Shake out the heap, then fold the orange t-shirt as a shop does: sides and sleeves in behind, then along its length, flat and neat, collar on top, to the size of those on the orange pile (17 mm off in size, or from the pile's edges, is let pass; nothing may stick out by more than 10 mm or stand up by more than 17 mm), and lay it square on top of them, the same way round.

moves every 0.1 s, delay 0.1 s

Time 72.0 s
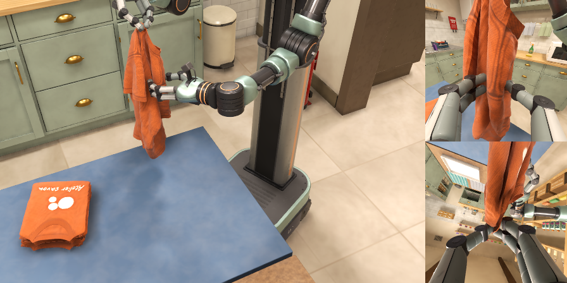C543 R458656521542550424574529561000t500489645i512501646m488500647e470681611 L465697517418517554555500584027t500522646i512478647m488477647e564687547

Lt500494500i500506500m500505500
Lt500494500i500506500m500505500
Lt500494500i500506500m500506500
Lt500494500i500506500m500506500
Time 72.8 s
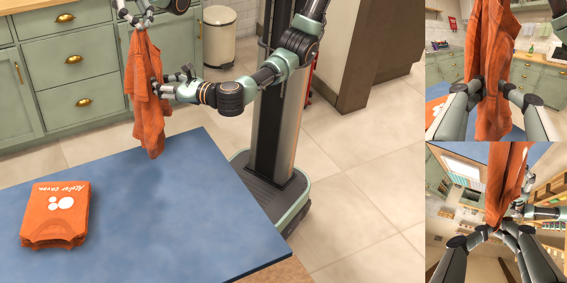C543 R458656521542550424574529561000t500489645i512501646m488500647e470681611 L465697517418517554555500584002t500509647i512490648m488489647e564687547

Lt500493499i500508499m500507499
Lt500497499i500508499m500507499
Li500504498m500508499
Lm500508499
Lt500494497i500506497m500504498
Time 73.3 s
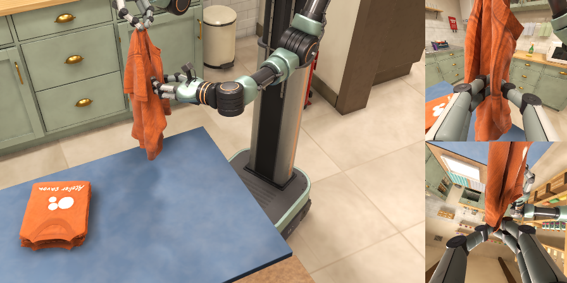C543 R458656521542550424574529561000t500489645i512501646m488500647e470681611 L465697517418517554555500584001t500511648i512492648m488492649e564687547

Lt500482492i500515494m500512494
Lt500472485i500523489m500520489
Lt500466479i500528485m500526485
hold
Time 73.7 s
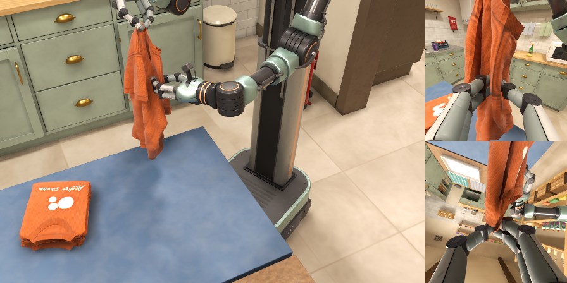C543 R458656521542550424574529561000t500489645i512501646m488500647e470681611 L465697517418517554555500584000t500509647i512492648m488492648e564687547

Lm500525486
hold
hold
hold
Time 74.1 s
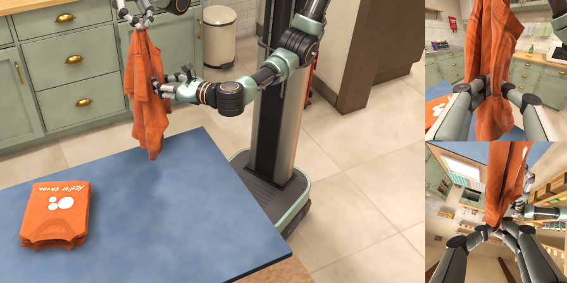C543 R458656521542550424574529561000t500489645i512501646m488500647e470681611 L465697517418517554555500584000t500509647i512492648m488493648e564687547

hold
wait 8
R498500504 L504496497499499499500
R495502507499500500500 L508492493498498497500
R491504509 L512488489497497496500
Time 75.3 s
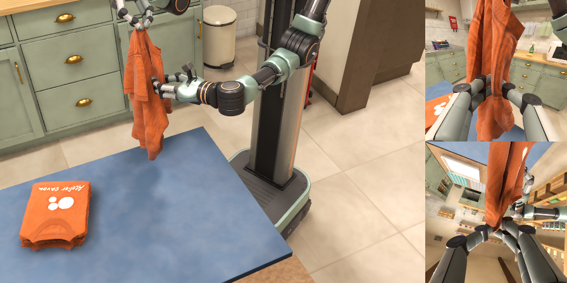C543 R457657522542550424574529561000t500489645i512501646m488500647e469682613 L467696516417519553554500584000t500509647i512492648m488493648e566688547

R489507511499500500500 L515485486497496494500
R488510511499500500500 L516482484496495493500
R489511509 L514480484496495493500
R490513507499499499500 L512478485496494493500
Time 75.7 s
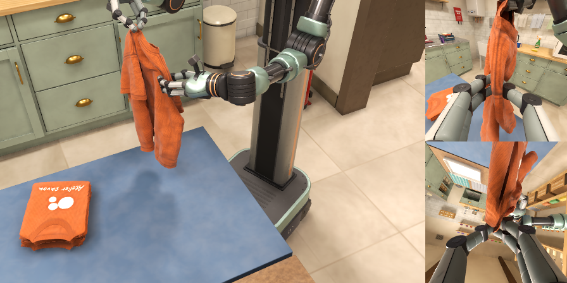C543 R452661526542549424574530560000t500489645i512501646m488500647e464683620 L472690509416530546548500588000t500509647i512492648m488493648e570688544

R491516505498499499500 L509476487496493493500
R493519503498500499500 L505474491496493492500
R496520501499500498500 L501473494496493492500
R498522498500500496500 L498471497497493493500
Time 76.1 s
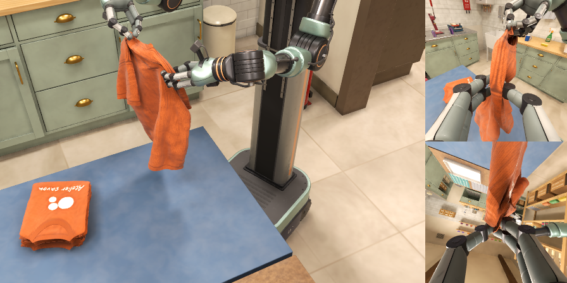C543 R449669527544546423574529560000t500489645i512501646m488500647e464685625 L475680504416542535539500592000t500509647i512492648m488493648e569686541

R500525495500500495500 L496471498497493493500
R502526493500499495500 L495472498498494494500
R503526492500499496500 L494473498498494494500
R505526491500500496500 L494475499498494495500
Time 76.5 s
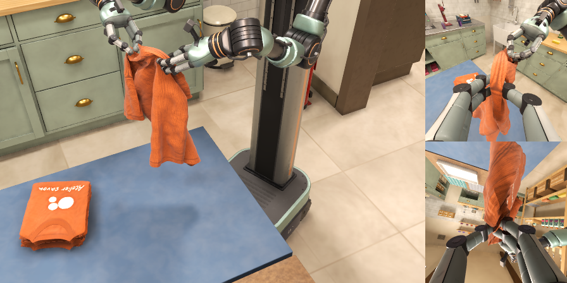C543 R449679524548543424575524561000t500489645i512501646m488500647e466687626 L472669503418550526530500595000t500509647i512492648m488493648e562683540

R506525491500500497500 L494476500498495495500
R505520493500500498500 L496481501499496496500
R504513495500500498500 L497485501499497498500
R503508498 L499491500
